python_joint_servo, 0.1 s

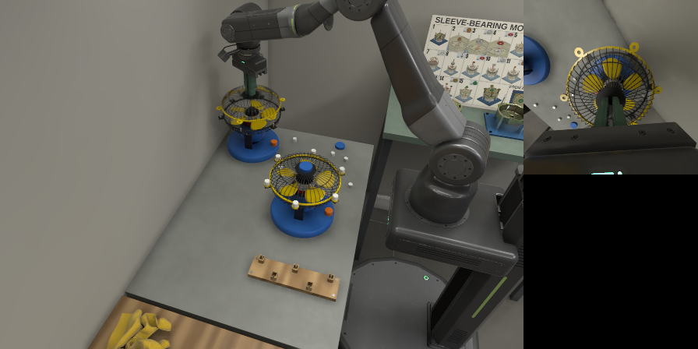R joints 12 49 57 0 75 108, 658 -192 236, 0 1 -100, 87 -50 0, 7. Torso joints 482. Base. Camera 287 779 862, 24 -68 -69, -95 -31 -2
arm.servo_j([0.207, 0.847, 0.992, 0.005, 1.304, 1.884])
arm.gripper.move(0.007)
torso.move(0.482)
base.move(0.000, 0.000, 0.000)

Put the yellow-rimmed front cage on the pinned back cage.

arm.servo_j([0.220, 0.863, 0.993, 0.002, 1.285, 1.871])
arm.gripper.move(0.000)
